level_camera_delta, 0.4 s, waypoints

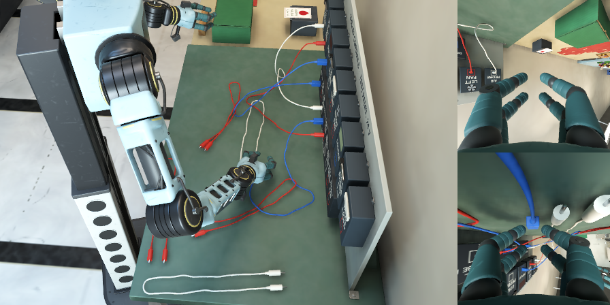R 96 1077 872, 38 53 76, -89 0 45, 23, tips 18 -20 131, 19 20 131, -19 20 131, -19 -20 131. L -73 886 1361, 78 38 51, -55 0 84, 18, tips 19 17 131, 19 -17 131, -19 -17 131, -19 17 131. Base. Camera 1112, 0 76 65, 100 0 0

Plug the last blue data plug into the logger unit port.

R500506500499501500499t500500500i500500500m500500500r500500500 L500500499t500501500i500500500m500500500r500500500 B500500500
